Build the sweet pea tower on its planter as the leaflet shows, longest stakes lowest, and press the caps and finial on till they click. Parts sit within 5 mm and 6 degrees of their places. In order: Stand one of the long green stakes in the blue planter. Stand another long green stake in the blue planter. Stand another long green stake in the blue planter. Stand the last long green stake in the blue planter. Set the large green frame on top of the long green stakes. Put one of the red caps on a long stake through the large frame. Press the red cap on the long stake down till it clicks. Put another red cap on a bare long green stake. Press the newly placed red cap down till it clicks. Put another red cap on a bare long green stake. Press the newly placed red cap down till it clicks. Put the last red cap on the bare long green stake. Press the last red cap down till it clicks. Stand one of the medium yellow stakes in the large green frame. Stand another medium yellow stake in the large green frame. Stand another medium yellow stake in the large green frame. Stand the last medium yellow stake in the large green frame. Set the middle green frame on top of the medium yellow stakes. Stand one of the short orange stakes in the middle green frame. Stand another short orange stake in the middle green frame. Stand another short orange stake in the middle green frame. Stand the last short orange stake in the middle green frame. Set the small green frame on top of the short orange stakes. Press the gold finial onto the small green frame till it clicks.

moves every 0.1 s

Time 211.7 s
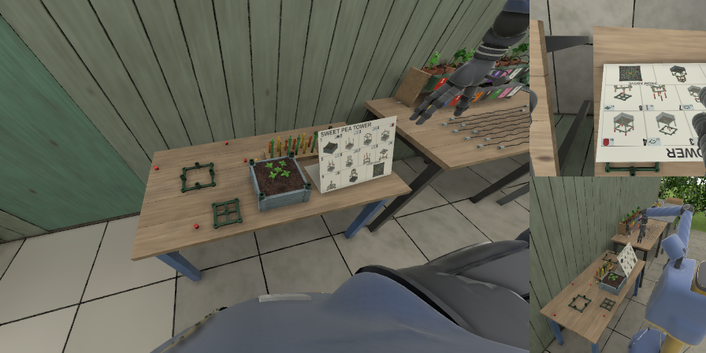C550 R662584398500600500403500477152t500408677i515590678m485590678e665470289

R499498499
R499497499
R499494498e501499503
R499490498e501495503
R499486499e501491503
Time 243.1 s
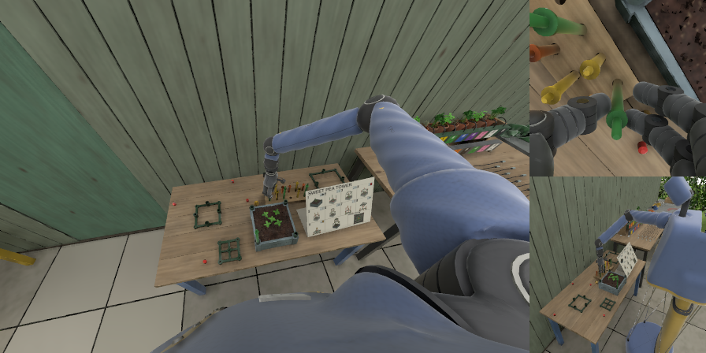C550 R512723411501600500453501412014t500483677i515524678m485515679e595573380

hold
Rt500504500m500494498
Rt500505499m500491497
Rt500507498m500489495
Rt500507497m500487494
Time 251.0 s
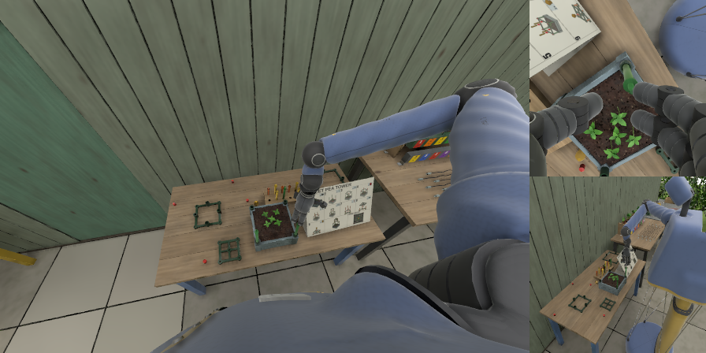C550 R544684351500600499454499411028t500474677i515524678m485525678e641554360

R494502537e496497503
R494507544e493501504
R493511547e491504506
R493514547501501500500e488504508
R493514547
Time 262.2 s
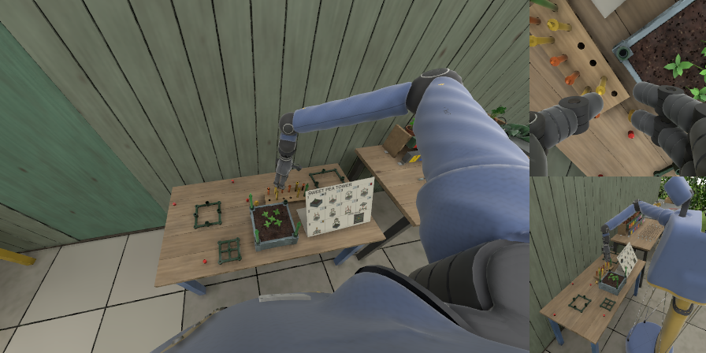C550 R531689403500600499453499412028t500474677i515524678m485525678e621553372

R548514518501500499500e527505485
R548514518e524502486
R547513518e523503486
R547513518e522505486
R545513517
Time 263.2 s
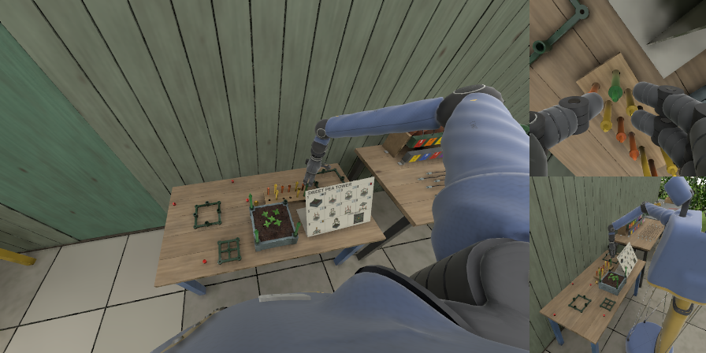C550 R571705419501600499453499412028t500474677i515524678m485525678e639558361

hold
hold
hold
hold
R499503499
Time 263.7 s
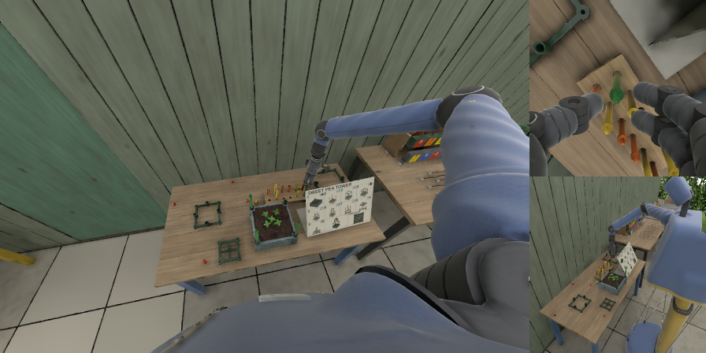C550 R571706419501600500453500412028t500474677i515524678m485525678e639559361

R499508499
R499515499501500499500e493508504
R499521499e492511504
R499524500e491515504
R500524499e491516504
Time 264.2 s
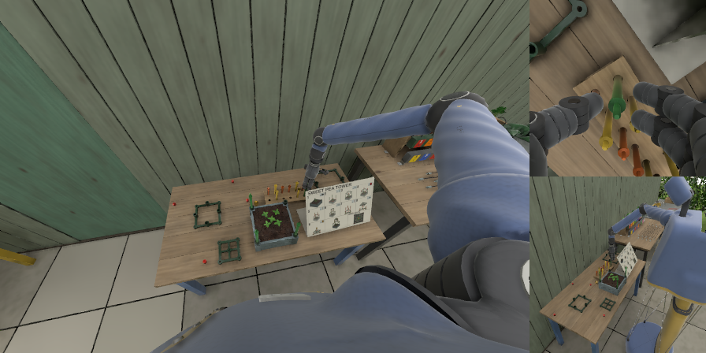C550 R571717419502600500453501412028t500474677i515524678m485525678e635564362

R499517499
R500510499
R500504499
hold
hold
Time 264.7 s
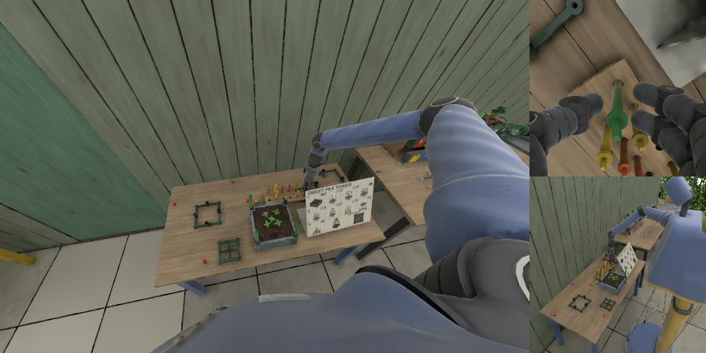C550 R571723419502600500453501412028t500474677i515524678m485525678e634567363

hold
hold
Rt500512500m500487500
hold
Rm500488500
hold
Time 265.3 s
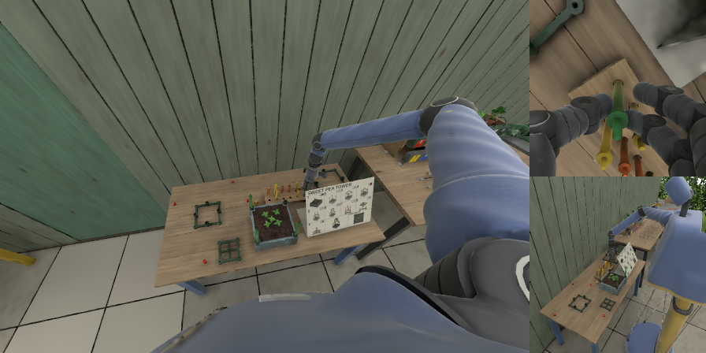C550 R571722419501600500453501412012t500484677i515524678m485514679e634567363

Rt500503499m500493499
Rt500505499m500490498
Rt500506498m500488497
Rt500508497m500486495
Rt500509496m500486493
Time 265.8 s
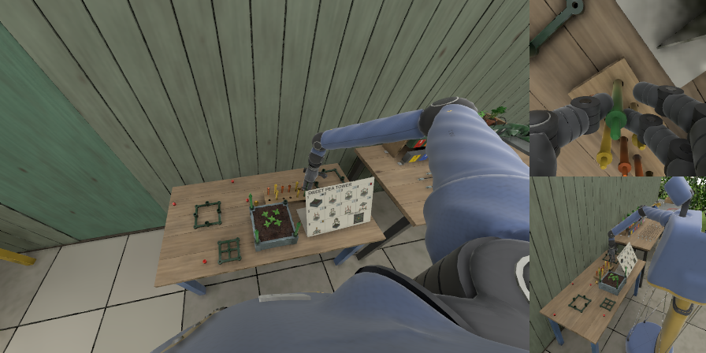C550 R571722420501600500453501412011t500484677i515524678m485512679e634567363

Rt500511495
hold
hold
R499491499
R499483499
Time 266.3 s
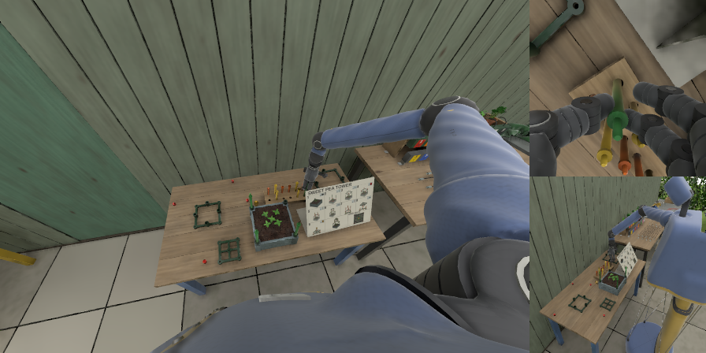C550 R571720419501600500453501412010t500485677i515524678m485512679e634567363

R499470499
R499460498
R497452497e509477496
R494449494e507475497
R486451490e505478498
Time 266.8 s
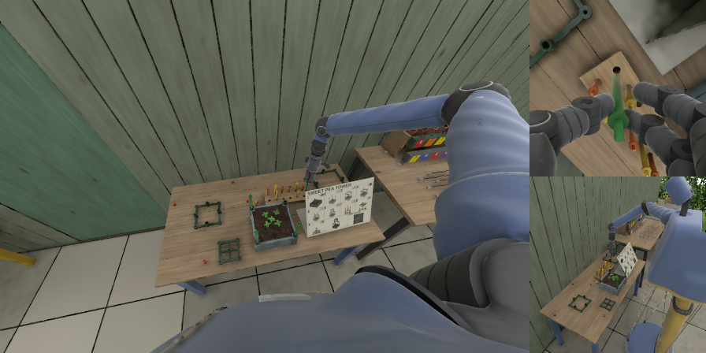C550 R569697418501600501453502412010t500486677i515524678m485512679e640555360

R478458484e500483501
R469468478e494490505
R461478474499499500500e488494509
R458491470e483499513
R457495471
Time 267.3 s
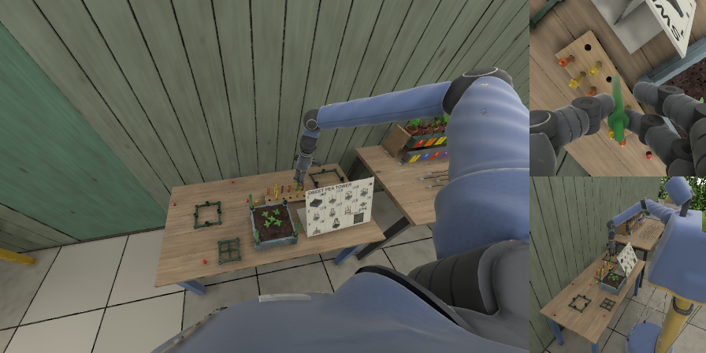C550 R550685405501600501454501411010t500486677i515524678m485512679e637549363

R462498473
R469501477
R475508481
R480516486
R489517492
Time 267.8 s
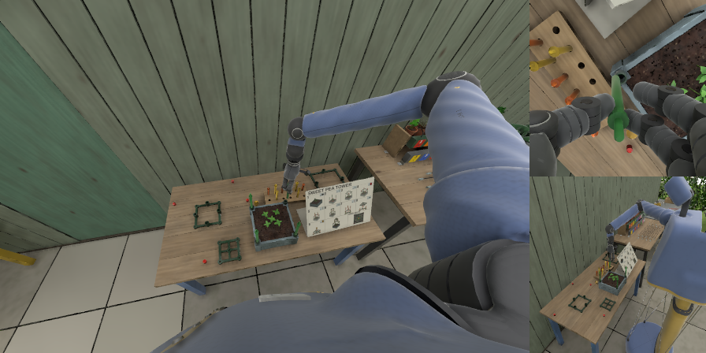C550 R536690395502600500454501411010t500486677i515524678m485512679e627553369

R495513496e496508502
R499506498e500503500
Re502502499
hold
R499498499
hold
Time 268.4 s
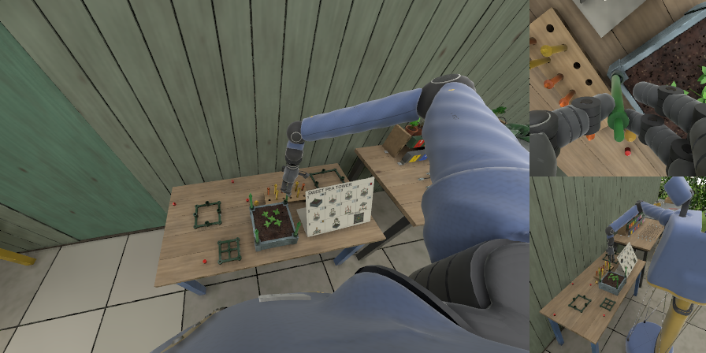C550 R536693395501600500454501411010t500486677i515524678m485512679e626555369

R499500500500500502500
R499501500499500503500
R500501500498500503500
R499501500
R499502499500500501500
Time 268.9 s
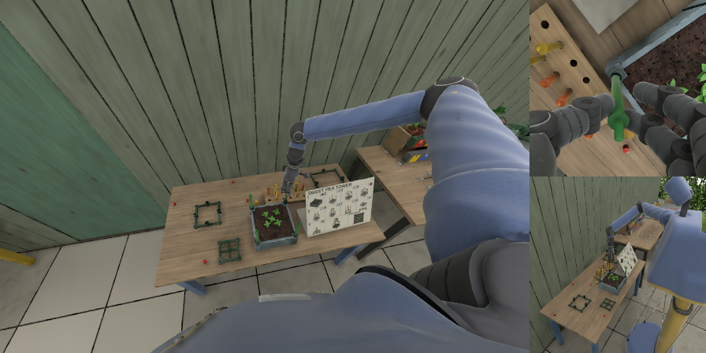C550 R536694396497600498454497411010t500486677i515524678m485512679e628556368

R499503499500500501500
R499504499
R500504499
R500503499
R499503499
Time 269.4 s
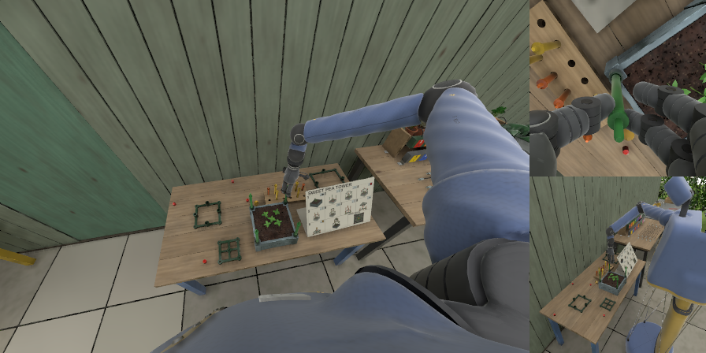C550 R536697396497600498454496411010t500486676i515524678m485512679e628558368

R499504498
R499504498
R499503499
R499503499
R499504498
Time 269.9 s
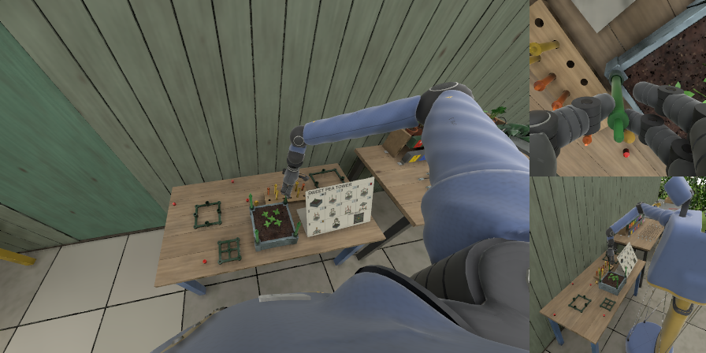C550 R536700396497600498454497411010t500486676i515524678m485512679e628559368

R499504498
hold
hold
hold
Rt500488500i500512500m500512500
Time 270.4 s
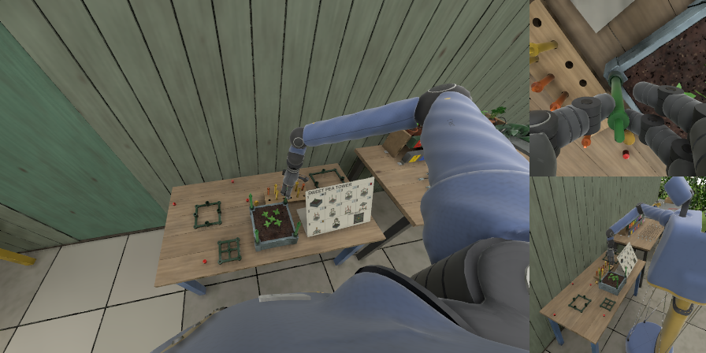C550 R536701395496600498454497411010t500486676i515524678m485513679e628560368

Rt500483499i500514500m500512499
Rt500485498m500511498
Rt500480499m500514499
Rt500486501m500517501
Rt500491502i500501500m500514501
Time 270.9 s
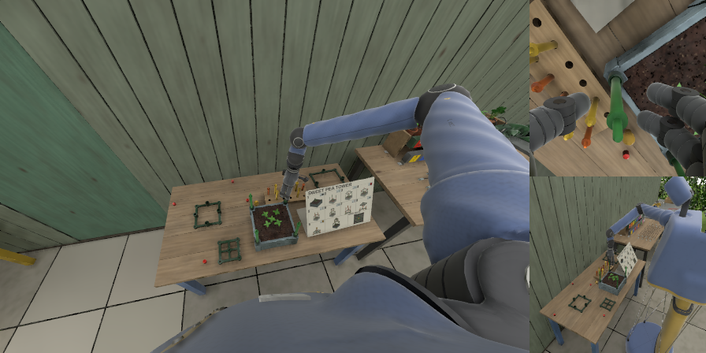C550 R536701395496600498454497411054t500460676i515538678m485534678e628560368

Rt500498501m500508501
hold
Rt500501500
hold
hold
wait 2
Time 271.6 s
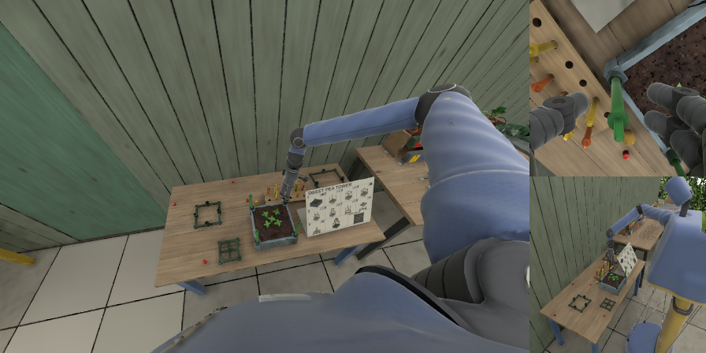C550 R536701395496600498454497411056t500460676i515538678m485538678e628560368

hold
R499492499t500492500i500509500m500508500e499494501
R500484499t500484500i500517500m500517500
R502473500t500476500i500524500m500524500
R506464503500498500500t500474500i500527500m500527500
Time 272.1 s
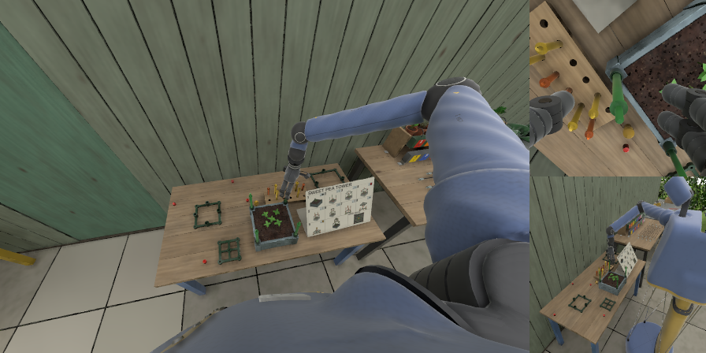C550 R537692396496600498454497411094t500441677i515557679m485557679e629556367

R515462510500496499500t500476500i500523499m500523499
R524468515500494499500i500515499m500515499
R531479520500493499500e518485489
R536489524500492499500e517490489
R539498526501490499500e516495489
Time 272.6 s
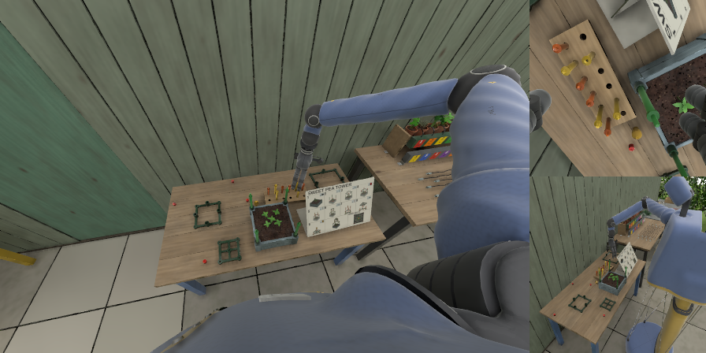C550 R551681406497600498465497406132t500422677i515576678m485576678e639547362

R540505526501490499500e515501490
R540510526501491499500e512504492
R539515526501491499500e508505496
R537519525501491499500t500501500e503508498
R536524523501491499500
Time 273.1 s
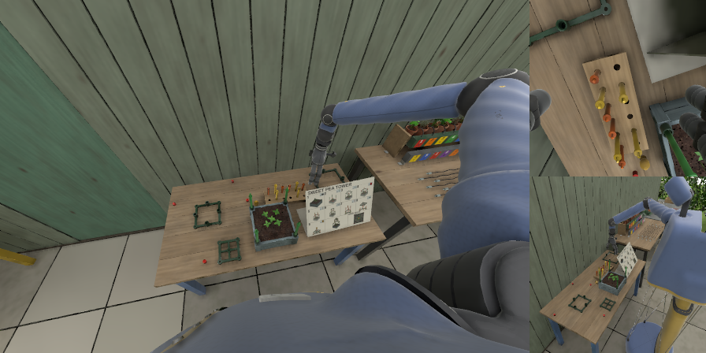C550 R575689422498600498485498401132t500422677i515576678m485576678e643547358

R534526522502492499500
R534527522502492499500e496512503
R534528521502492499500e493511505
R533527522502492500500
R533527522501492500500
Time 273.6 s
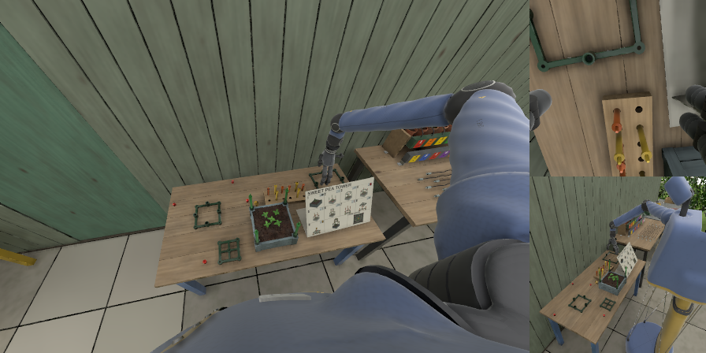C550 R594707435499600499501499400132t500422677i515576678m485576678e642555359

R533528522501492499500
R533528522502492499500
R533528522502492499500e486528507
R533527521502492499500e485532507
R533527521502492499500
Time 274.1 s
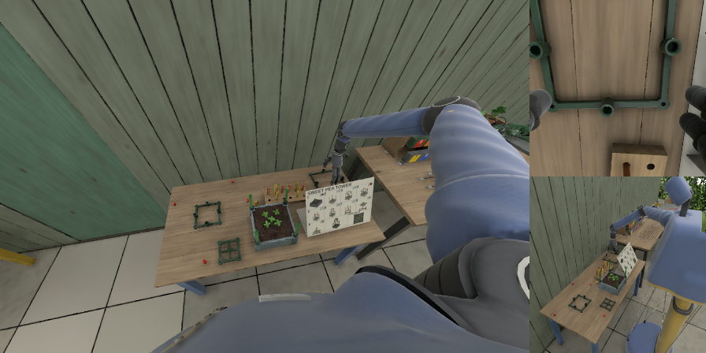C550 R612721447500600500515500401132t500422677i515576678m485576678e635567362

R528525518502494499500
R521522514501495499500
R512518508
R504513502501499500500
R501506499
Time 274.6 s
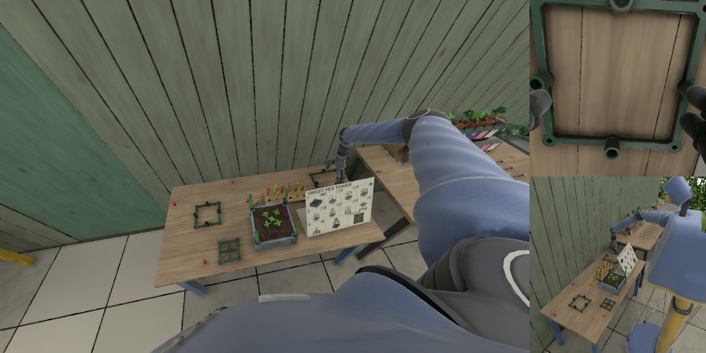C550 R623734453500600500524500403132t500422677i515576678m485576678e626577365

hold
R498497499501500499500
hold
hold
R499505499
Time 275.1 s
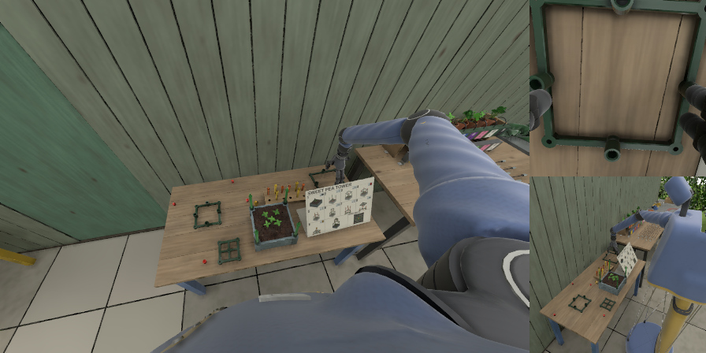C550 R622734454501600501524501403132t500422677i515576678m485576678e626578365

R499513499
R498523499
R498528498
R499525498
R499516499
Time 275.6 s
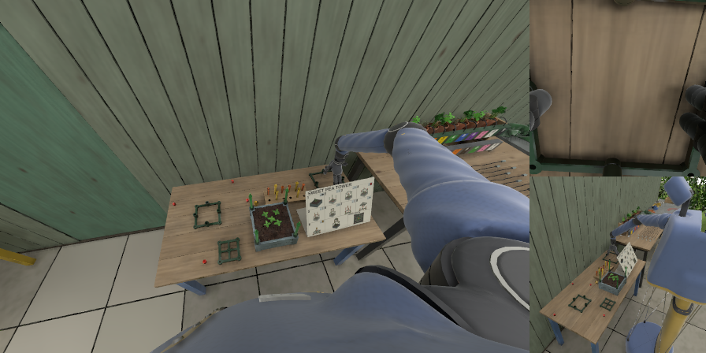C550 R622748454500600500524500403132t500422677i515576678m485576678e619589366

R500506498
R499499498
hold
hold
Rt500496500i500504500m500504500
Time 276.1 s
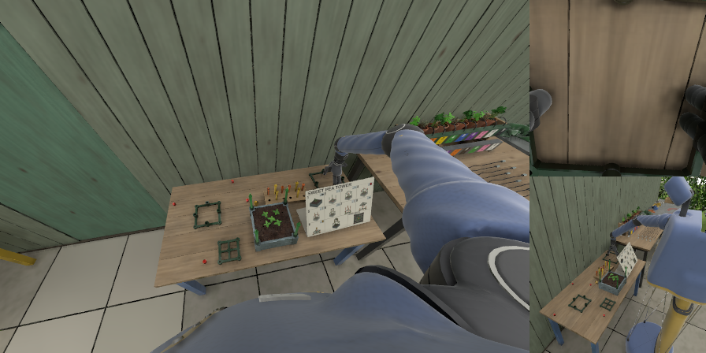C550 R622749454501600501524501403132t500422677i515576678m485576678e617591366

Rt500490500i500510500m500509500
hold
Ri500505500m500505500
Rt500494499i500505499m500503500
Rt500494498
Rt500493497i500506498m500504499
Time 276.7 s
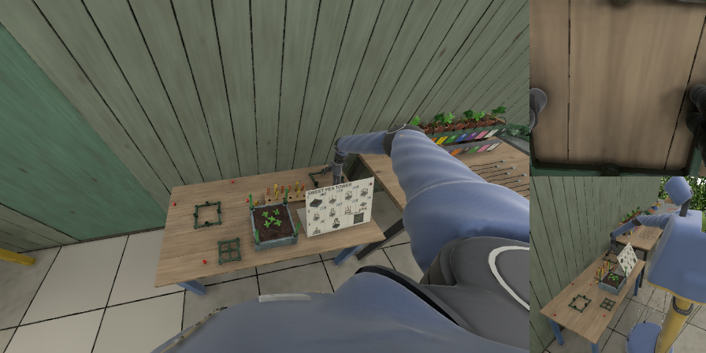C550 R622749454500600501524501403143t500417678i515582679m485583679e618590366

Rt500492497i500507498
Ri500508497m500505498
Rt500491496i500509497
Rt500490496i500510497m500506498
Rm500507498
Rt500489496i500511496
Rt500488495i500512495m500507497
R499492498t500487495i500513495m500508497
R498483497
R494469494i500514495m500509497
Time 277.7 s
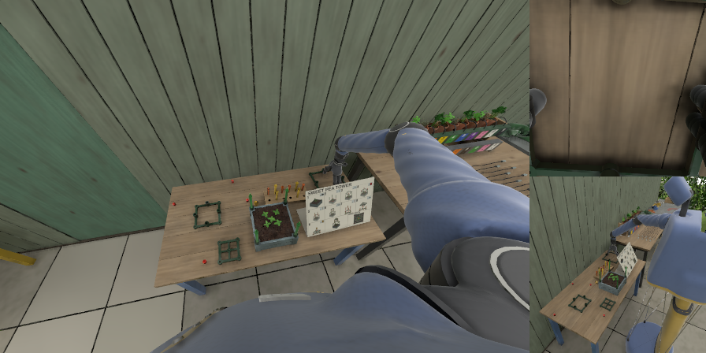C550 R621746453501600501524501403144t500417677i515582679m485584679e620588366

R490459490i500515494
R485454486m500509496
R481451483i500516494m500509496
R479451482499501500500t500487496i500517494m500510496e518467494
R478452482i500517493
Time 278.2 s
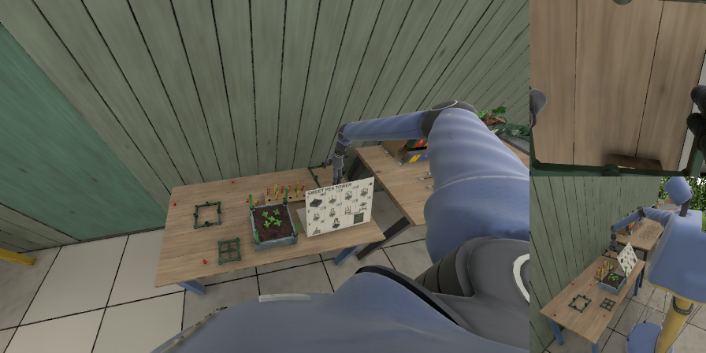C550 R613723446501600502523502403144t500418678i515583679m485585678e636567361

R478452482t500487495i500517493
R479452482i500517493m500509497
R479452482t500485494i500517493
R479452481i500517493
R479452481e509478494
